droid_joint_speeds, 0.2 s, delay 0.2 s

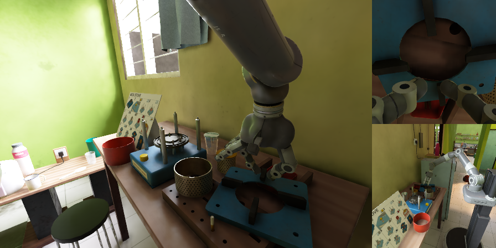R joints 58 52 41 86 -44 52 -117, 657 -307 136, 23 7 -97, -4 100 6, 16, tips 0 -21 175, 30 125 157, 0 18 178, -30 125 157. Torso joints 924. Base. Camera 233 -449 400, 67 69 -28, 70 -71 -7

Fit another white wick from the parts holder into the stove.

[0.15, -0.38, -0.01, 0.56, -0.10, 0.09, -0.25, 0.89, 0.000, 0.000, 0.000, 0.000, 0.000, 0.000, 0.000, 0.000, 0.000, 0.000, 0.000, 0.000, 0.000, 0.000, 0.000, 0.00]
